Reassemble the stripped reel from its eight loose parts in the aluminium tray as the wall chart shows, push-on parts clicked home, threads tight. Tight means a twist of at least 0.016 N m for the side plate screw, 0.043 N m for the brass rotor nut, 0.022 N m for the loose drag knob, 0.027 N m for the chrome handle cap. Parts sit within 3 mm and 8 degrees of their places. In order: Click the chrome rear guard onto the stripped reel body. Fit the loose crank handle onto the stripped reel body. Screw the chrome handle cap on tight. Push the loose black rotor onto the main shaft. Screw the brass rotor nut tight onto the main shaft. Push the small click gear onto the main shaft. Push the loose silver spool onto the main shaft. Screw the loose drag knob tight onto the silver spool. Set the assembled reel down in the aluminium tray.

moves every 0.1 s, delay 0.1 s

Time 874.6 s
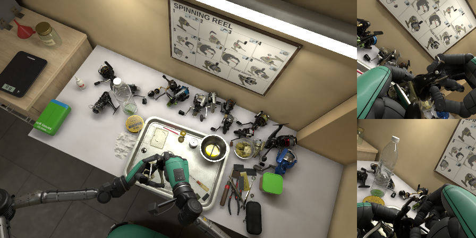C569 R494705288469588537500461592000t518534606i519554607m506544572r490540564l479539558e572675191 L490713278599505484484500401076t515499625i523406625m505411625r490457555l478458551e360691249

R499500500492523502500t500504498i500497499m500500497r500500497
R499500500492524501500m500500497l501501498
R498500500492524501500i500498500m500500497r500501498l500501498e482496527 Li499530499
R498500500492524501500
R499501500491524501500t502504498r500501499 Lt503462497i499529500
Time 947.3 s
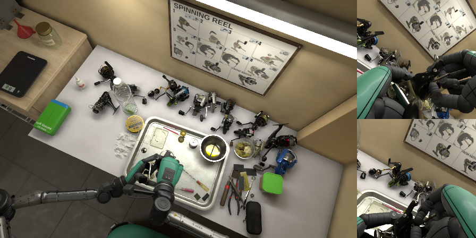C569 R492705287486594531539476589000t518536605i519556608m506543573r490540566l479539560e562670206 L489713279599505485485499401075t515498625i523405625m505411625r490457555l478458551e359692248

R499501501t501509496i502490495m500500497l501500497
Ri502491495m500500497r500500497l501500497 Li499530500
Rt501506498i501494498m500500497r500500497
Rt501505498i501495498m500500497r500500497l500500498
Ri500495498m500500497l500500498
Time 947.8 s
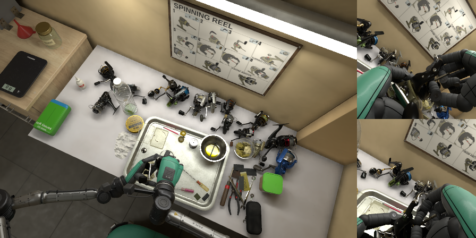C569 R492705288486594530539477589000t518537605i520554606m506543569r490540561l479539555e562670206 L489713279599505485485499401075t516498625i523405625m505411625r490457555l478458551e359692248

Rm500500497r500501498
hold
Rm500500497l500501499
R500501500501501501500t500503499i500498499m500500499
R500500498502501503500t500501500i500499500m500500501r500499501l500500501
R501500497503502505500t500499500i500501500m500500501l500499501
R500500497503502507500t500498500i500502500 Lt501463496i499531499
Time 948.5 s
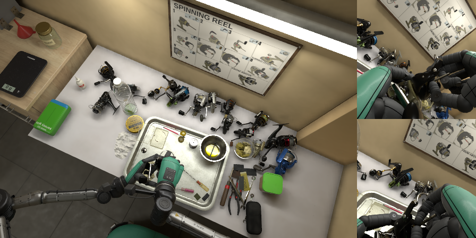C569 R493705287483593533541476588000t517537605i519555606m506544569r491540560l479539555e563671204 L490713278599505484484500401075t515498625i523405625m505411625r490457555l478458551e360692248

R500501498503502508500
R500501499503501509500
R500501499502501507500t500498501
R500500499501501504500
R500500499
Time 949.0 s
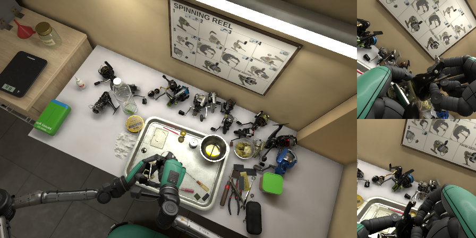C569 R492705287472589537545478586000t517535604i519556606m506544569r491540560l478539555e566674201 L490713278599505484484500401075t514499625i523406625m505411625r490457555l478458551e360692249

R500500500
Rt501498501
Ri499500500
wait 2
R499501500499503500500 Lt504462497
R499501501498507501500
R499501501497507501500
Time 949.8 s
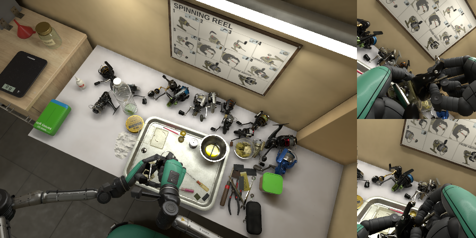C569 R493706287473589537548479585001t518535604i519557606m506544569r491540560l478539555e565674202 L490713278599505484484500401075t514499625i523406625m505411625r490457555l478458551e360691249

R499501501497506501500t500500503i499502502m500500506r499501506l500500505
R499501502t500503502
R499501502i500501501
R500502502t500498501 Lt505462497i498529500m500509500
R500502502t501501499i501496498m500500499l501500500 Li499527500
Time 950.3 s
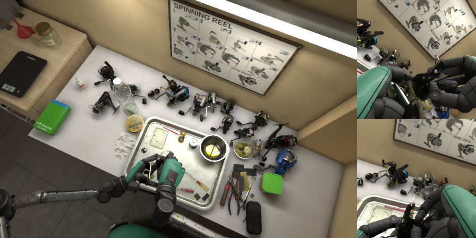C569 R492706287474590536553483583000t517537606i518559608m506543574r490541566l478539560e563674204 L489714279599505485485499401075t514498625i523406625m505411625r490457555l478458551e360691249

R500502502t501505498i501493497m500500497r500500497l501500497
Rt502509496i502490494 Li499530500
Rm500500497r500500497
Rt502510496i501493497m500500497r500500497l501501497
Ri500496499m500500497 Lt503463496i499529500
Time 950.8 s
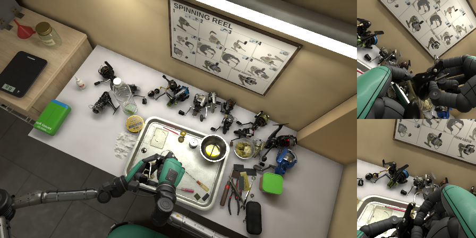C569 R492706288474590536553483583000t517538604i520550604m506544571r490540563l479539557e563674204 L490713279599505485485499401075t516498625i522404625m505411625r490457555l478458551e360691249

Rm500500497r500500497l501501498
Rt502509497i501496499m500500497r500501497l500500498
Ri501495498m500500497l500500498
Rt502510496m500500497r500501497l500500498
Rm500500497l500501498
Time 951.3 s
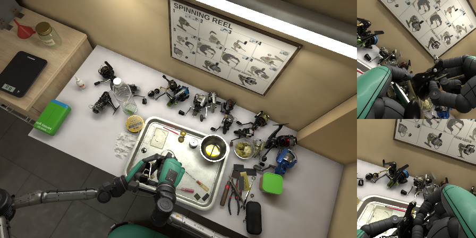C569 R492706288474590536553483583000t517539604i520550605m506544566r490541558l479540553e563674204 L490714279599505484484499401075t516497625i522404625m505411625r490457555l478458551e360691249

R501501503i500495497r500501498 Lt501463496i500529500
Rm500501498r500501499l500501499
Rr500501499
R502501503t503510496
hold
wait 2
